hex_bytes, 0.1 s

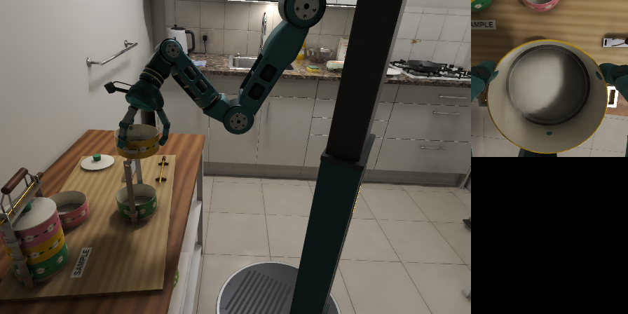R -254 383 810, -23 97 -3, 38 12 92, 115, tips 0 -70 154, 56 32 153, -55 32 153. Base. Camera 652, 2 48 88, 100 -5 0

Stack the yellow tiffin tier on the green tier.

82B7EC85280080080051880080080080D800800800800800800800800
